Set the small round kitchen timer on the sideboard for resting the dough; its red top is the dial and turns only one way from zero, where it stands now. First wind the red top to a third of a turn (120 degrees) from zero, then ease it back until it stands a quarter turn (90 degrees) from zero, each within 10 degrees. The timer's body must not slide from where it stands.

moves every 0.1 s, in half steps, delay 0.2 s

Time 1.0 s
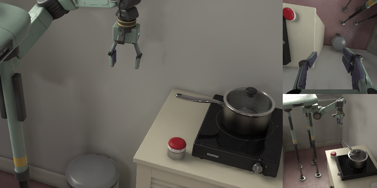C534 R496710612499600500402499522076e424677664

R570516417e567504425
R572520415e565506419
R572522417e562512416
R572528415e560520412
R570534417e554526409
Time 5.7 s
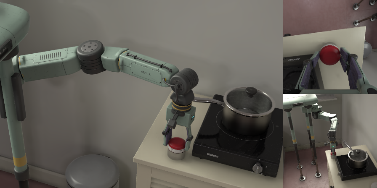C534 R541756562500600500411500546061e465703611

R502528502500568500500e501510508
R502528500500582500500e501508506
R502528500500590500500e501512508
R500528500500590502500e501518508
R502528500500590502500e502516504
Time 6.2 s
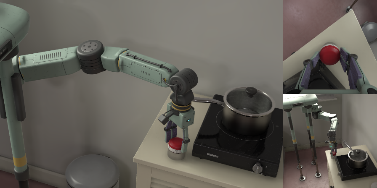C534 R541756562501600501449500586061e465703611

R502528500500592502500e502514504
R502528500500594502500e502512502
R502528500500592502500
R502528500500592502500
R500528498502588500500
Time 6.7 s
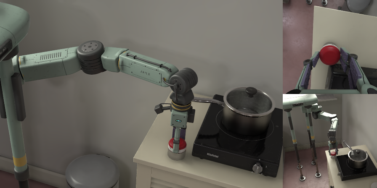C534 R541756562501600500528500596061e465704612

R500528498502580500500
R500528498502562500500
R500528498502542500500e502504500
R500528500502522500500e502504502
R500528500502508500500
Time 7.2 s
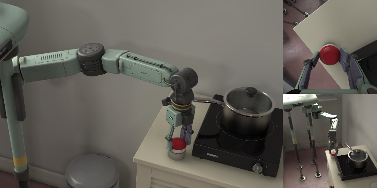C534 R541756562500600499581500559061e466706612

hold
hold
R500528500502492500500
R500528500502482500500
R500528500502466502500
